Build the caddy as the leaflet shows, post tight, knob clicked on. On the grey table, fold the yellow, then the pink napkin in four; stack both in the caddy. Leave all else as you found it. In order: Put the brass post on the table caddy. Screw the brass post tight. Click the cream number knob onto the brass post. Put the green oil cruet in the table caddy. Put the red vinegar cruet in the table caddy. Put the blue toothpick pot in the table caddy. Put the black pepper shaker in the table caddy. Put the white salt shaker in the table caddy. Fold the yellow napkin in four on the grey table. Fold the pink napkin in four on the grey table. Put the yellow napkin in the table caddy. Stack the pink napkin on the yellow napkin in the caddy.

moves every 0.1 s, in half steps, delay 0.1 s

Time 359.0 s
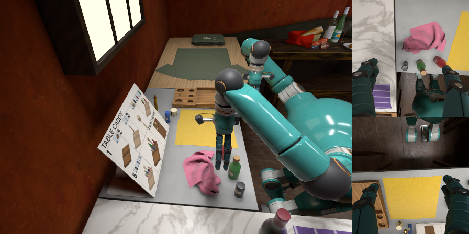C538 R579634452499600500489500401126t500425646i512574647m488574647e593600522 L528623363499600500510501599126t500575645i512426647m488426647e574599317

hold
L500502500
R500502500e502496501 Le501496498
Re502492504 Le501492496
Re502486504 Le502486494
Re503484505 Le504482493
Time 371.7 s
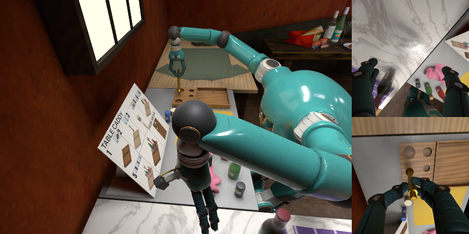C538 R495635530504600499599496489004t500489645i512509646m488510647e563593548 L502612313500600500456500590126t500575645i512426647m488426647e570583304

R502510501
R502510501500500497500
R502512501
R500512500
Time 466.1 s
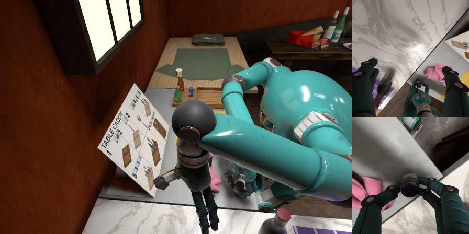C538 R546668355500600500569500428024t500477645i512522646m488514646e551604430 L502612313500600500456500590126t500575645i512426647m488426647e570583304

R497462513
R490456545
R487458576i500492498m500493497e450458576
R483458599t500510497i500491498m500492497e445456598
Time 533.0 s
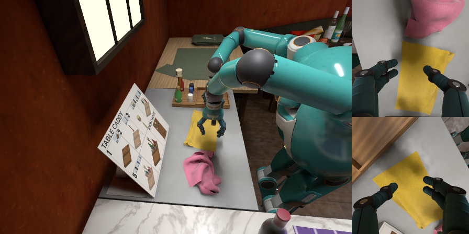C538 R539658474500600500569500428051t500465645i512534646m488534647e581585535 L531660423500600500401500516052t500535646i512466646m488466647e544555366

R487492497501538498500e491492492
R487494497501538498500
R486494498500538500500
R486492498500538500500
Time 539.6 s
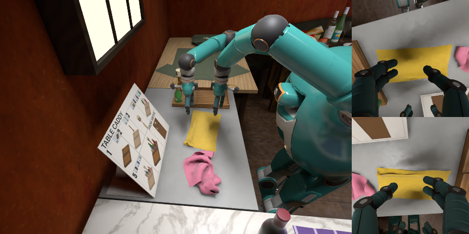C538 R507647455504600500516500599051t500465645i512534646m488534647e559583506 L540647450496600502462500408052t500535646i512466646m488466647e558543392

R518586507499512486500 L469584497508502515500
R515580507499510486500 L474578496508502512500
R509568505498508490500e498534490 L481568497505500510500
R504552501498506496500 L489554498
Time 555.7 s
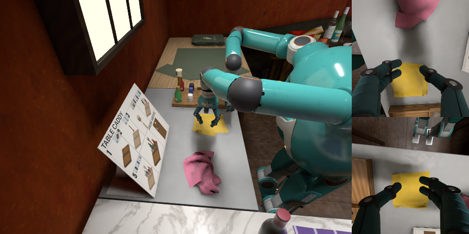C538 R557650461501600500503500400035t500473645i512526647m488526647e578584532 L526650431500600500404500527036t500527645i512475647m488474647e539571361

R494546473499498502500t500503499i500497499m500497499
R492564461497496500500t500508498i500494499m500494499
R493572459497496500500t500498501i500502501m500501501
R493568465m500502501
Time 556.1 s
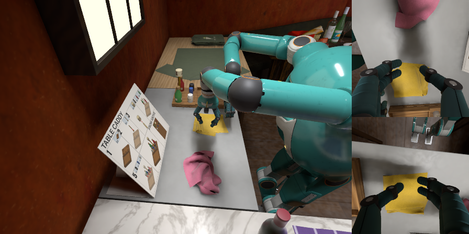C538 R556659456501600499505499400025t500479644i512521646m488521645e574591528 L526650431500600500404500527036t500527645i512475647m488474647e539571361

R496558478499498502500
R498548490
R500532497
hold
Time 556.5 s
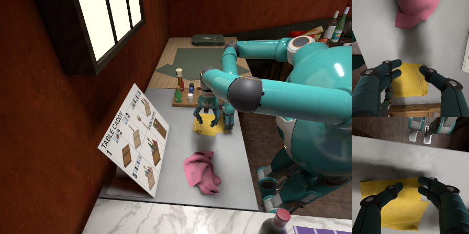C538 R555672451500600498507498400030t500476645i512523646m488523646e571600523 L526650431500600500404500527036t500527645i512475647m488474647e539571361

R500502500
hold
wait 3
R500504500
R500506500
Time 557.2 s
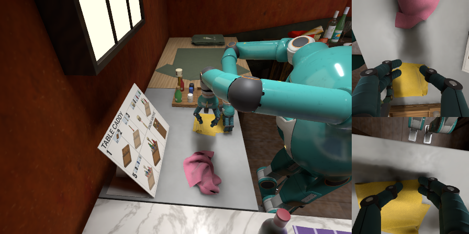C538 R555674451500600498507498400030t500476645i512523646m488523646e572602523 L526650431500600500404500527036t500527645i512475647m488474647e539571361

R500506500
R500506500
hold
R500506500t500503501i500495500m500496500
hold
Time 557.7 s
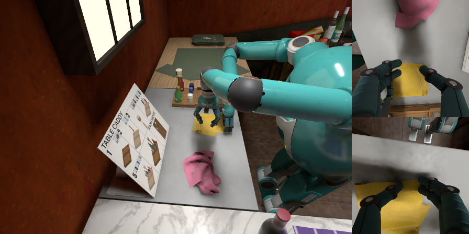C538 R555675451500600498507499400030t500476645i512523647m488523646e572602523 L526650431500600500404500527036t500527645i512475647m488474647e540571361

Rt500504500i500495500m500496500
Rt500504500i500495500m500496500
Rt500504500i500495500m500496500
Rt500503501i500495500m500496501
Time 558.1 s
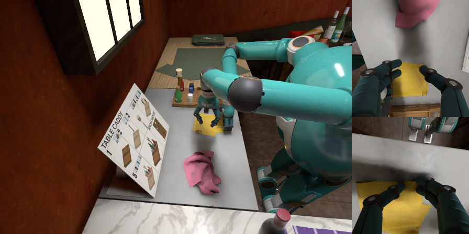C538 R554675451500600499507499400017t500482645i512516647m488517646e571602523 L526650431500600500404500527036t500527645i512475647m488474647e539571361

Rt500503501i500495500m500496501
Rt500503501i500495500m500496500
Rt500504500i500495500m500495500
Rt500504500i500495500m500495500
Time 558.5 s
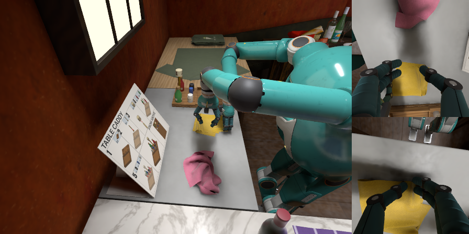C538 R554675450500600498507498400008t500487645i512511647m488513646e571602523 L526650431500600500404500527036t500527645i512475647m488474647e539571361

Rt500504500i500495500m500496500
Rt500503501i500495500m500496501
Rt500503501i500495500m500496501
Rt500503501i500494500m500496501
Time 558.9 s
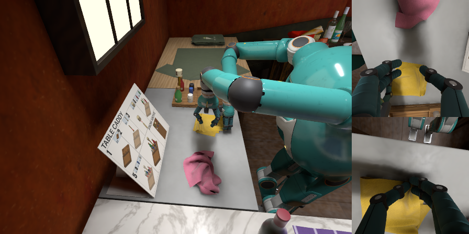C538 R554675450500600498507498400000t500491645i512506647m488508647e571602523 L526650431500600500404500527036t500527645i512475647m488474647e539571361

Rt500505500m500494500
Rt500500499m500496499
R502508501t500508497i500493497m500493497
R502506501t500514494i500488494m500489495
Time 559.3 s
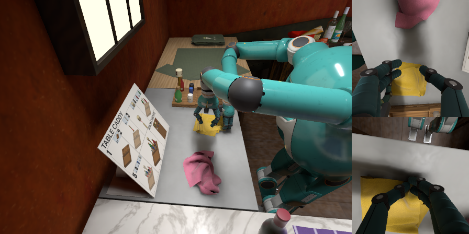C538 R554674450500600498507498400000t500491646i512503648m488505647e571602523 L526650431500600500404500527036t500527645i512475647m488474647e540571361

Rt500518492i500486493m500487494
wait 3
Ri500492496
hold
R502496501
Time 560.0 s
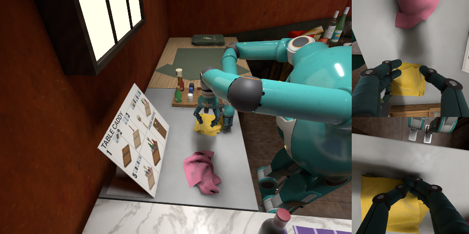C538 R555674450500600498507498400000t500494645i512497645m488505647e572602523 L526650431500600500404500527036t500527645i512475647m488474647e539571361

R502490501t500514492i500493496
R500490500t500506496i500502499m500496497
R498494499t500491499i500514500m500509499
Rt500482500i500519501m500518500
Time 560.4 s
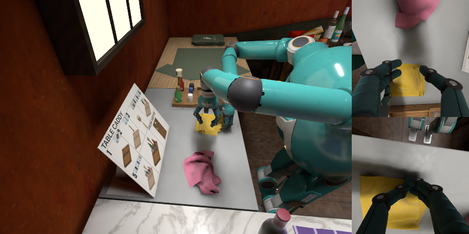C538 R555673451500600498507498400000t500494645i512499645m488506646e572601523 L526650431500600500404500527036t500527645i512475647m488474647e539571361

Rt500480501m500519500
Rt500488501i500516502m500512501
Ri500510501
Rm500501500
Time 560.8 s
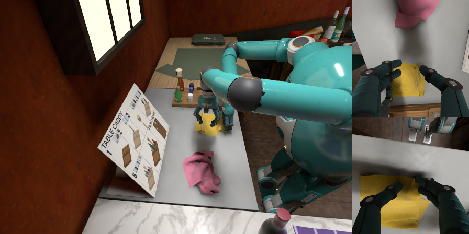C538 R554673450500600498507498400029t500475645i512519647m488523647e571601523 L526650431500600500404500527036t500527645i512475647m488474647e539571361

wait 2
Rt500501500
R502498501
hold
R500500500
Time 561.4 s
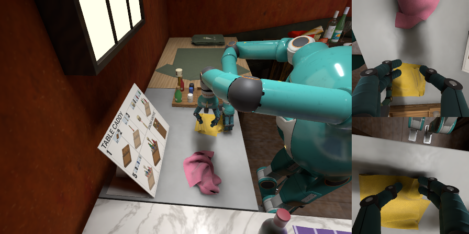C538 R555673451500600498507498400031t500475645i512523647m488524646e571601523 L526650431500600500404500527036t500527645i512475647m488474647e539571361

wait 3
R500500500
R500502500
R500508500498500499500
R500512500
R500508500497500500500
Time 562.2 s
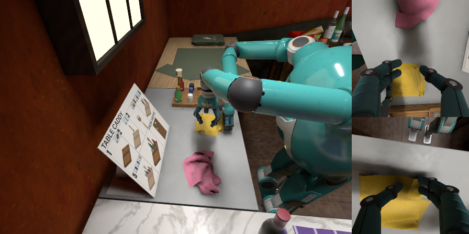C538 R555673451500600498507498400031t500476645i512523647m488524646e572601523 L526650431500600500404500527036t500527645i512475647m488474647e540571361

hold
hold
hold
R499504502
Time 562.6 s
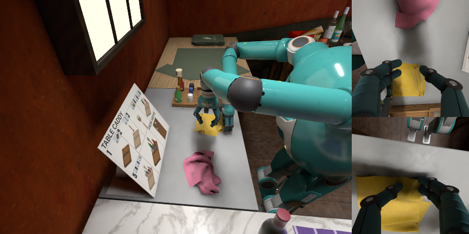C538 R555674450500600497507497400031t500476645i512523647m488524646e572602524 L526650431500600500404500527036t500527645i512475647m488474647e539571361

R499506502
R500508500
Rt500499500
hold
Rt500498501
hold
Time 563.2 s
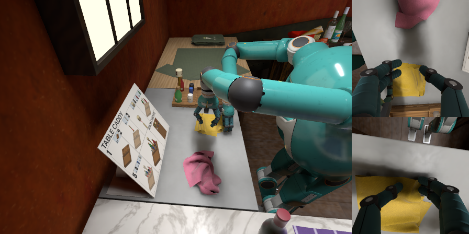C538 R554675451500600497507497400030t500476645i512523647m488524646e572602524 L526650431500600500404500527036t500527645i512475647m488474647e540571361

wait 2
Rt500503501i500495500m500495500
hold
Rt500504501i500494500m500495500
R501504498t500504500i500494500m500495500
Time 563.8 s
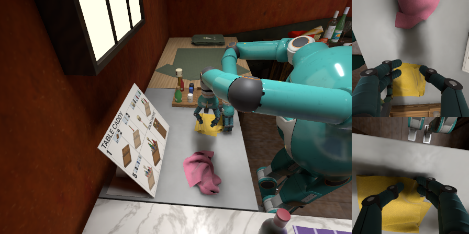C538 R554675451500600497507497400023t500479645i512519647m488520646e572602524 L526650431500600500404500527036t500527645i512475647m488474647e539571361

Rt500504500i500494500m500495500
R500506500t500504500i500494500m500495500
Rt500504501i500494500m500495500
Rt500503501i500494500m500495500
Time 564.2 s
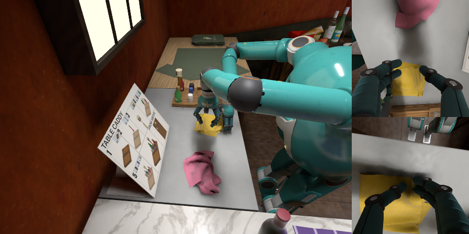C538 R554675451500600497507497400011t500485645i512513647m488514647e572602524 L526650431500600500404500527036t500527645i512475647m488474647e539571361

Rt500503501i500494500m500495500
R501506498t500504501i500494500m500495500
Rt500504501i500494500m500495500
Rt500504501i500494500m500495500
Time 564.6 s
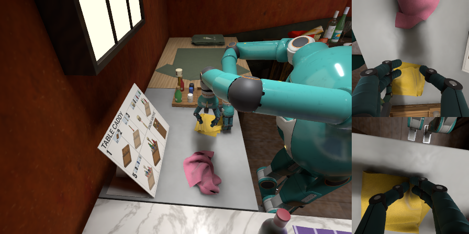C538 R554675450500600497507497400000t500491645i512505647m488509647e572602524 L526650431500600500404500527036t500527645i512475647m488474647e539571361

Rt500504500i500495499m500494499
R502508501t500499500m500494500
R502508501t500500499m500493499
Rt500504498i500495497m500496498
R502506501t500511496i500491496m500493496
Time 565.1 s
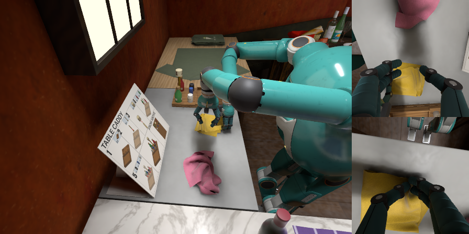C538 R554674450500600497507497400000t500491645i512503647m488505647e572602524 L526650431500600500404500527036t500527645i512475647m488474647e539571361

Rt500516493i500487494m500490494
R502506501t500517492i500486493m500488494
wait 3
R496486507
R491464513
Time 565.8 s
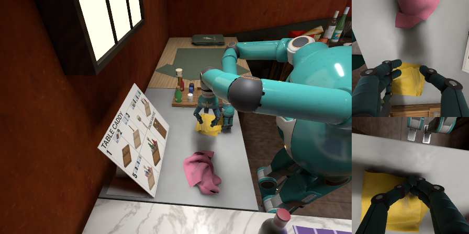C538 R555674451500600497507497400000t500492645i512503647m488505647e572602524 L526650431500600500404500527036t500527645i512475647m488474647e539571361

R483446520500496500500
R479444524501490498500
R468450533503480500500
R462462541503470500500
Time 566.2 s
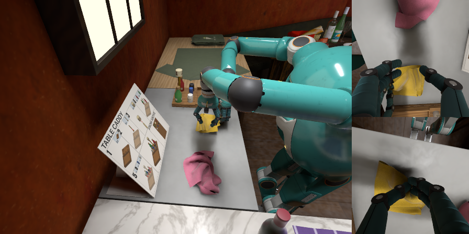C538 R551663455501600497512497401000t500493645i512503647m488505647e573595527 L526650431500600500404500527036t500527645i512475647m488474647e539571361

R459468544503464500500
R460472543503464500500
R468476533502470501500
R478484523502478501500
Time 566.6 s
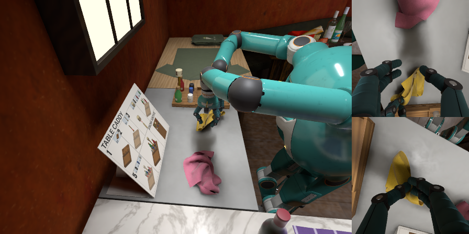C538 R542656465501600500537499407000t500493645i512503647m488505647e576589530 L526650431500600500404500527036t500527645i512475647m488474647e539571361

R490492512
hold
hold
hold
